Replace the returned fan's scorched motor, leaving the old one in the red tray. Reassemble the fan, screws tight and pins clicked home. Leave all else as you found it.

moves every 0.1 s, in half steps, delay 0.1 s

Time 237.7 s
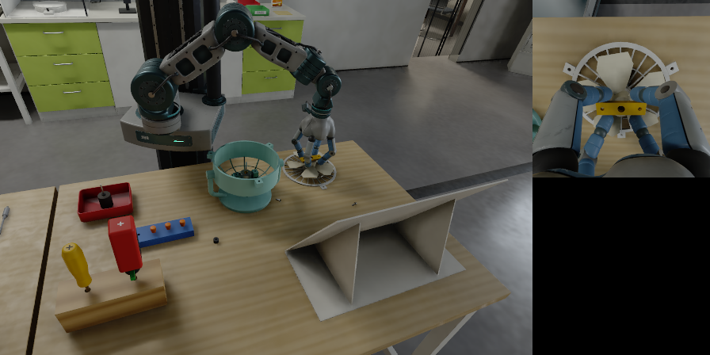C539 R550652467500600500591500459043t500469657i531500657m500531657r470500658e485555463

Rt500504500i495500500m500495500r506500500
Rt500504500i495500500m500495500r506500500
Rt500501500i499500500m500499500r502500499
Rt500504498i493500497m500494497r508500496
Rt500507496i487500494m500488494r513500493
Rt500510496i484500493m500485493r516500493
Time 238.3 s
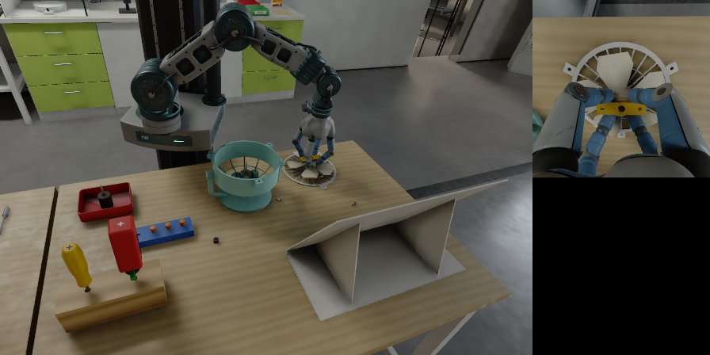C539 R550652467500600500591500459036t500472657i527500658m500527658r474500658e485555463

hold
Rt500508497m500488495
Ri487500494
hold
hold
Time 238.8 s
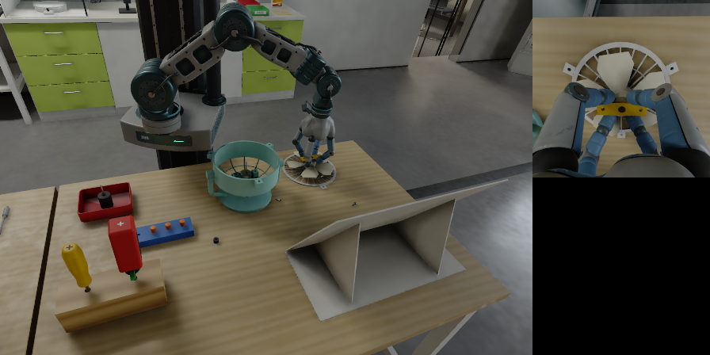C539 R550652467500600500591500459031t500474656i524500657m500524656r476500657e485555463

R498472498e489494498
R491444496e473482495
R470424481
R450420465i489499496m500491497
R436422454
